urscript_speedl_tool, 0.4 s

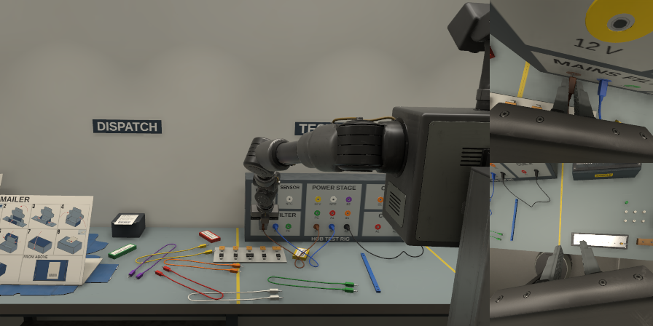R 930 272 1144, -17 91 39, 96 6 28, 30. L 85 601 1476, -1 85 52, 100 0 2, 11. Base. Camera 683, 0 22 98, 100 -2 0

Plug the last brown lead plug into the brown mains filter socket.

speedl(in_tool([0.000, 0.000, 0.000, 0.00, 0.00, 0.00]), a=5) # right
rq_move(186) # right
speedl(in_tool([0.023, -0.001, 0.016, 0.00, 0.04, 0.00]), a=5) # left
rq_move(255) # left
set_base([0.000, 0.000, 0.002])
